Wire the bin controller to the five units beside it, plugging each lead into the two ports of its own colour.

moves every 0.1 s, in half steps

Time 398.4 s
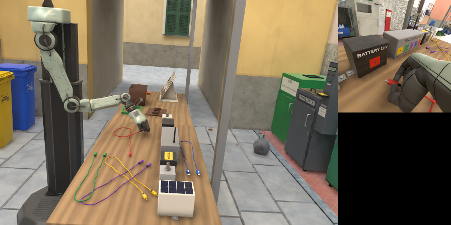C517 R475668675538591516542498409000t523541628i525568630m508553577r486551569e354627665

R515470503501546502500t501513494i502488494r500501498
R522474504501550502500t502515492i503486492
R529480503498550501500t502518491i503484491
R530492505498544501500t503520489i504482489
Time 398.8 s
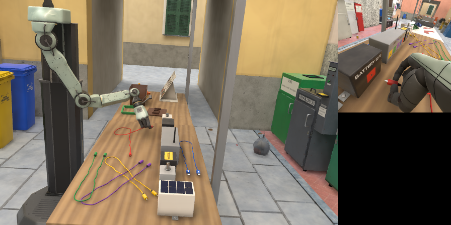C517 R481663675541591501507499400001t522541628i526568630m508554576r486552567e369620673

R527506504500534500500t503522487i503481487
R523518501500520500500
R518524500501508502500t503523487i504479487
R509516500
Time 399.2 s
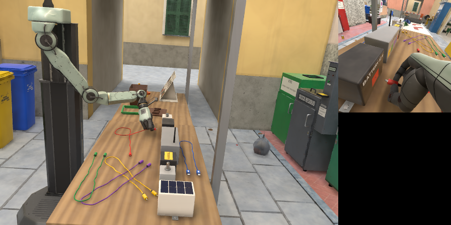C517 R485668675540591496493499400000t522541628i525568630m508554576r486552567e380613677

R502504499500500500500
Rt503522488i503480488
R500500500t503518491i503484491m500500499r500501499
Rt502514493i501488494m500501498r500501498
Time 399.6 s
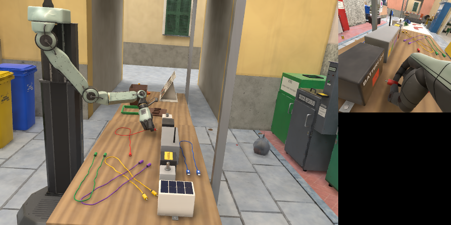C517 R485668675540591496493499400001t522541629i524568631m508554575r486552567e380613677

Rt502511494i502490495m500500499r500500499
R502500499
R515500499500500504500t502512494m500499501r500500501
R529498498499500507500
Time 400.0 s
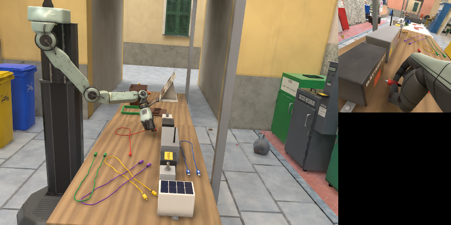C517 R488668675539592496493498400001t522541629i524568631m508554575r486552566e382611678

R530496497499500507500t502513494i502489494r500500501
R522498499
R514498501t502512494i502490495
R507500501500500500500
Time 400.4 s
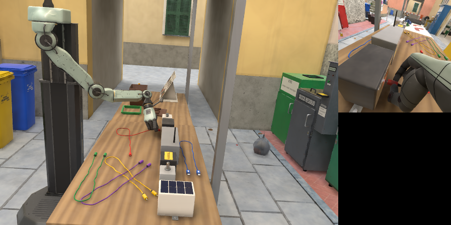C517 R492668675536593496493498400001t522541629i524568631m508554575r486552567e389606679

R507498501
R509500500
Rt502514493i502488493m500500501
Rt503516492i503485492
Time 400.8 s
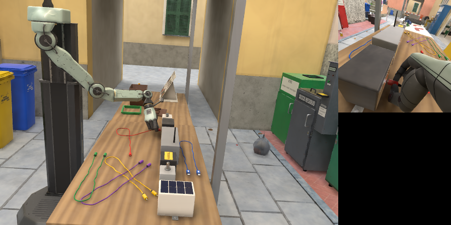C517 R493668674536593496493498400001t522541628i524568631m508554575r486552567e390604679

R505500502t504519490i504484490
Rt504521489i504482489
Rt505525485i505477485
R510500502500502500500t505527484i505476484
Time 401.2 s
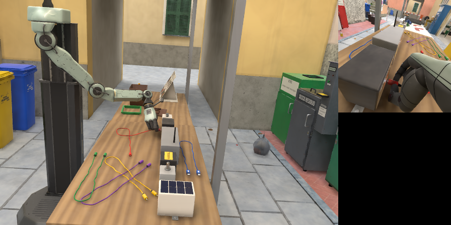C517 R493668675536593495493498400000t522542628i525568631m508554576r486552567e390604679

R516500500t505527483
R519498501500502500500
R521498500500504500500
R525498500500504500500t505526484i505475482
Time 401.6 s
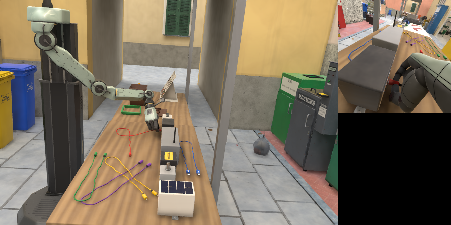C517 R494668675536593494490497401000t520542628i525568631m508554576r486552567e393601680

R528498501
hold
hold
R519500501
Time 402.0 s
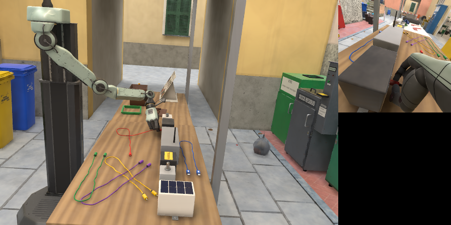C517 R495668675536593494490497401000t519543628i525568631m508554576r486552567e395599681

hold
hold
R509500500500500500500t505520489i504480487
R498498501t502507497i501492497
